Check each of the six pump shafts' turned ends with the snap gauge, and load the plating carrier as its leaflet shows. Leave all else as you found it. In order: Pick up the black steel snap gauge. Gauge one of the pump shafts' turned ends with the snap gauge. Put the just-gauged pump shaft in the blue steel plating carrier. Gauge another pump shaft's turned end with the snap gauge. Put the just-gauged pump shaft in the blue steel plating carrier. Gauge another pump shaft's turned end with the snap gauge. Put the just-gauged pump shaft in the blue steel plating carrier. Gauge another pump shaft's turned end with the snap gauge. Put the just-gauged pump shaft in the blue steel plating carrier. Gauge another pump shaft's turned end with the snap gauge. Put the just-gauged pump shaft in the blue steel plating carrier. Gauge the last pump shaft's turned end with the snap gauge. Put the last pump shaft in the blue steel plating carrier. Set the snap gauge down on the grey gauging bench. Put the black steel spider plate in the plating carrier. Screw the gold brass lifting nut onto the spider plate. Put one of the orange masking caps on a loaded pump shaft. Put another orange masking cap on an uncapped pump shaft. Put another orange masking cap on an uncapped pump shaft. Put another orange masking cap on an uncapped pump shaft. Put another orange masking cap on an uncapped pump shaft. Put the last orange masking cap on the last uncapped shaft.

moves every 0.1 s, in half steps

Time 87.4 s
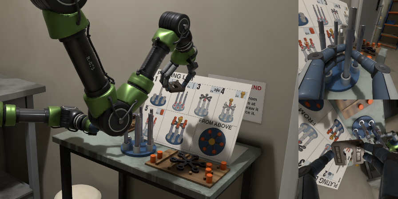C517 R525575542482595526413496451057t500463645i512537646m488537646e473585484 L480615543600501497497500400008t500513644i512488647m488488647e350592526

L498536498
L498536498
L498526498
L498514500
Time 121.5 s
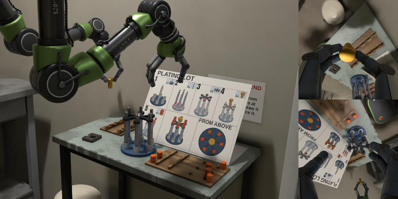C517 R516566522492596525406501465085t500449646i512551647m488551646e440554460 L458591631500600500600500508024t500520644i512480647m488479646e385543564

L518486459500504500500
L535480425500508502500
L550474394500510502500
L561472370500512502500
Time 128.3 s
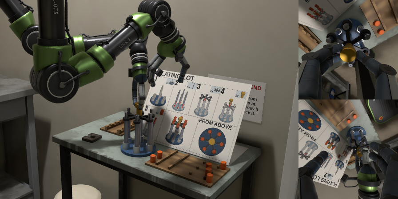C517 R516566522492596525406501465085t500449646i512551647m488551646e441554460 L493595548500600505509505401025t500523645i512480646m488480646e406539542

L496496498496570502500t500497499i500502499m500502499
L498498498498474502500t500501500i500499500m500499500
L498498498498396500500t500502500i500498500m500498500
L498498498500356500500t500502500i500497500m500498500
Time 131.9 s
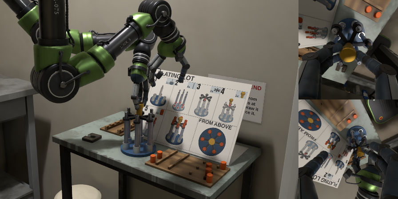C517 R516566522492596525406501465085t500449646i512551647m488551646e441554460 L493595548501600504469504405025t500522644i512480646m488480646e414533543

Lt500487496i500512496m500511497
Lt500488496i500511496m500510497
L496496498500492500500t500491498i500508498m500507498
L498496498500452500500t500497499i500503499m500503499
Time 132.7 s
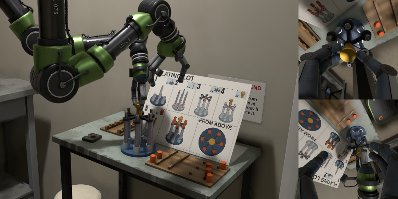C517 R516566522492596525406501465085t500449646i512551647m488551646e441554460 L493595548497600504537505407031t500525645i512477646m488477646e406539542

L500498500498334496500t500499500i500501500m500502500
L500498500498334496500t500498500i500502500m500502500
L500496500500350496500t500501500i500499500m500499500
L500496500500434496500t500494499i500505499m500504499
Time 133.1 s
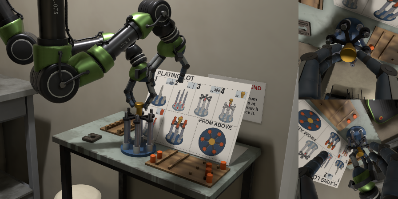C517 R516566522492596525406501465085t500449646i512551647m488551646e441554460 L493595548495600500594505466031t500526645i512478646m488478646e396545538

L500496498500530496500t500484494i500512496m500512496
L498498498500606498500t500475490i500519493m500519493
L496498498500646498500t500478491m500517494
L496498498498660498500t500480493i500516495m500516495
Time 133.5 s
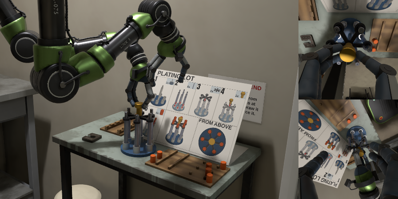C517 R516566522492596525406501465085t500449646i512551647m488551646e441554460 L493595548496600503568505427025t500522644i512481646m488481645e398544539

L496496498498666498500t500482493i500515495m500514495
L494498498496668500500t500483494i500514496m500513496
L494496498496652500500t500487496i500510497m500510497
L496496498496570500500t500496499i500504499m500503499
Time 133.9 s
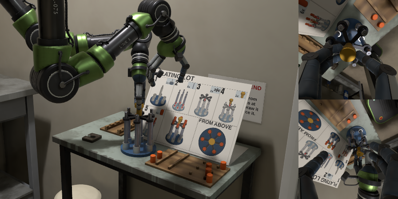C517 R516566522492596525406501465085t500449646i512551647m488551646e441554460 L493595548500600505491505401025t500523644i512480646m488481646e409536542

L498498498496474500500t500501500i500499500m500499500
L498498498498396500500t500502500i500498500m500498500
L498498500498356500500t500502500i500498500m500498500
L498498500498340500500
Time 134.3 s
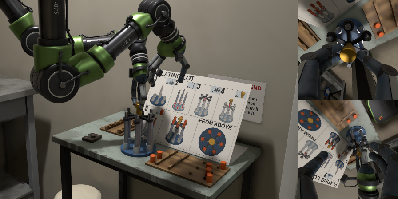C517 R516566522492596525406501465085t500449646i512551647m488551646e441554460 L493595548498600504537504407030t500526644i512478646m488478646e405539542

L498496500498336498500t500501501
L500498500498334498500t500497500i500503500m500503500
L500496500500352496500t500491498i500508498m500507499
L500498498500434496500t500482494i500514496m500513496
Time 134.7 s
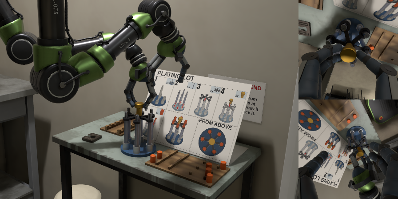C517 R516566522492596525406501465085t500449646i512551647m488551646e441554460 L493595549495600501594505466026t500524645i512481646m488480646e396545538

L498498496500530496500t500480492i500515495m500515495
L498498496500606498500t500483493i500513495m500514495
L496496496500644498500t500483494i500514495
L496496496498660498500t500484495i500513496m500513496
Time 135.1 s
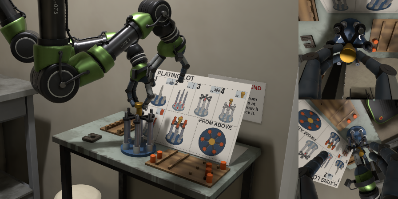C517 R516566522492596525406501465085t500449646i512551647m488551646e441554460 L494595548496600503568505427025t500523644i512481646m488480646e398544539

L494496496496664498500t500485495i500512496
L494496496496666500500m500512496
L494496496496650500500t500489497i500509498m500509498
L494496498496568500500t500496499i500503499m500503499
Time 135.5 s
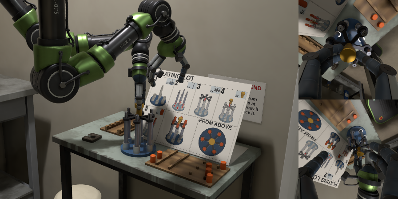C517 R516566522492596525406501465085t500449646i512551647m488551646e441554460 L493595548500600504490504401025t500523644i512481646m488480646e410536543

L496496498498472500500t500501500i500499500m500499500
L498498498498394500500t500502500i500498500m500498500
L498498500500354500500t500502500i500498500m500498500
L498496500498340500500
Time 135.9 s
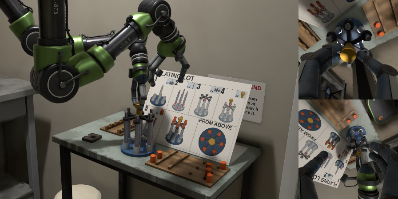C517 R516566522492596525406501465085t500449646i512551647m488551646e441554460 L493595548497600504537505407031t500526645i512478646m488478646e406539542

L500496500498334498500t500501500
L502496500498334496500t500497500i500503500m500503500
L502496500500350496500t500491498i500507498m500507498
L502496498500432494500t500482494i500514496m500514496
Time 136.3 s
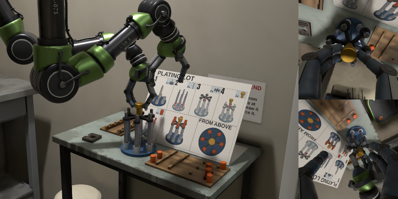C517 R516566522492596525406501465085t500449646i512551647m488551646e441554460 L493595548495600500594505466027t500524645i512481646m488480646e396545538

L500496498500528496500t500477491i500517494m500517494
L498496498500606496500t500480492m500515495
L498496496500644498500t500481493m500515495
L496496496498660498500t500482494i500515495m500513496
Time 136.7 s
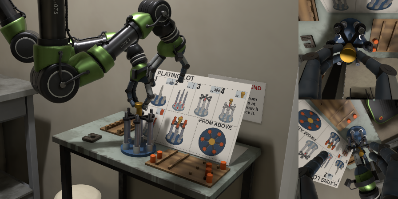C517 R516566522492596525406501465085t500449646i512551647m488551646e441554460 L493595548496600504568505427025t500523644i512481646m488481645e398544539

L496496496496664498500t500483494i500514495m500512496
L494496496496666500500t500484495i500513496
L494496496496658500500t500485495m500511497
L494496496496618500500i500512496
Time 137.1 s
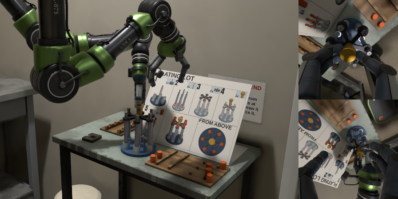C517 R516566522492596525406501465085t500449646i512551647m488551646e441554460 L493595548500600505488505401025t500523644i512481646m488481646e410536543

Lt500486496
Lt500487496i500512496m500511497
Li500512496m500510497
Lt500488496i500511496
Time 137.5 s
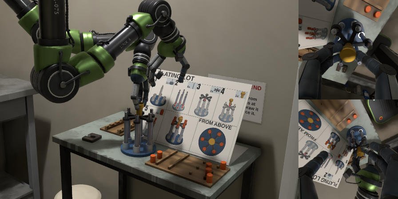C517 R516566522492596525406501465085t500449646i512551647m488551646e441554460 L493595548501600503468503405025t500523644i512480646m488480646e414533543

Lt500489497i500510497m500509497
L496496498500492500500t500492498i500508498m500507498
L496496498500450500500t500497499i500503499m500502499
L498498498500402500500t500501500i500499500m500499500
L498498500500362500500t500502500i500498500m500498500
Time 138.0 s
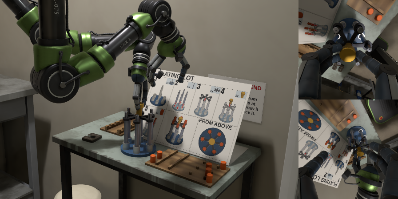C517 R516566522492596525406501465085t500449646i512551647m488551646e441554460 L493595548500600504486504401028t500524645i512479646m488479646e412535543

L498498500500342500500t500503500i500498500m500498500
L500496500498334498500
L500496500498332496500i500501500
L502496500498332496500t500498501i500499500
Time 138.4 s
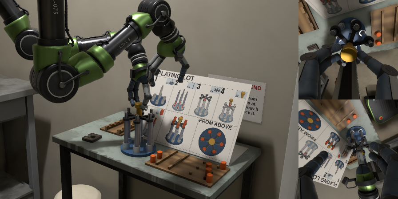C517 R516566522492596525406501465085t500449646i512551647m488551646e441554460 L493595548495600503565505424032t500527645i512478646m488477646e400542540

L502496500500350494500i500501500m500502500
L502496498500432494500t500497500i500503500
L500496496500528494500t500489496i500510497m500509498
L498498498500606498500t500480492i500516495m500515495
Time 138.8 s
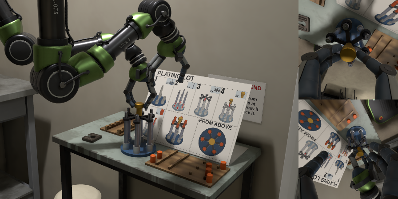C517 R516566522492596525406501465085t500449646i512551647m488551646e441554460 L493595548496600501593504464028t500524645i512480646m488479646e395545537

L498498498500644498500t500487495i500511496m500510497
L498498498498660498500t500486495i500512496m500510497
L496496498496666498500t500487496
L496496498496668500500
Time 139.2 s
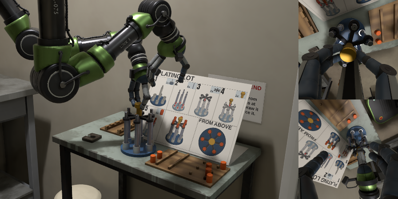C517 R516566522492596525406501465085t500449646i512551647m488551646e441554460 L493595548498600505540505409025t500523644i512481646m488481646e403541541

L496496498496652500500t500490497i500509497m500508498
L496496498496568500500t500496499i500503499m500502499
L498496498496472500500t500501500i500499500m500499500
L500498498498394500500t500502500i500498500m500498500
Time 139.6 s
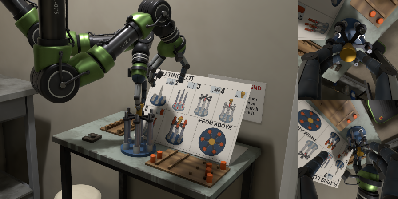C517 R516566522492596525406501465085t500449646i512551647m488551646e441554460 L493595548500600504492504400027t500524645i512480646m488480646e410536543

L498498498500356500500t500502500i500498500m500498500
L498498498498342500500
L498496500498336498500t500501501
L500496500498334498500t500496500i500502500m500502500
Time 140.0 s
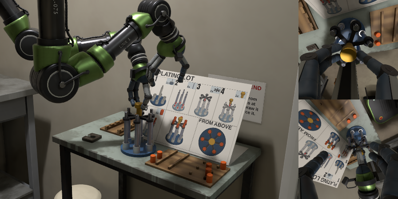C517 R516566522492596525406501465085t500449646i512551647m488551646e441554460 L493595548496600503565505424031t500526645i512478646m488478646e400543540

L500496500500350496500t500490498i500508499m500507499
L500498498500434496500t500482494i500514496m500514496
L498498498500530496500t500480492i500515495m500515495
L498498496500606498500t500484493i500513495m500513495
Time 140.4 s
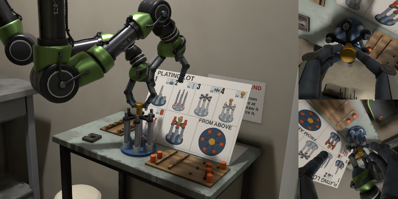C517 R516566522492596525406501465085t500449646i512551647m488551646e441554460 L493595548496600501593504465025t500523644i512481646m488480646e395545537

L496498496500646498500t500486495i500512496m500512496
L496498496498660498500t500489497i500508498m500508498
L496496496496666498500
L494496496496666500500t500487496i500510497m500510497
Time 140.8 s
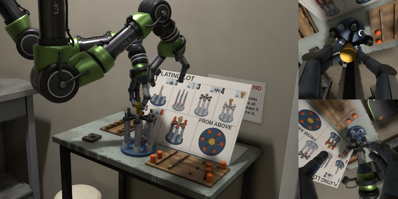C517 R516566522492596525406501465085t500449646i512551647m488551646e441554460 L493595548498600505540505409025t500523644i512481646m488480646e404540541

L494496496496650500500t500489497i500508498m500508498
L496496498496568500500t500497499i500503499m500503499
L496498498496472500500t500501500i500499500m500499500
L498498498498394500500t500502500i500498500m500498500
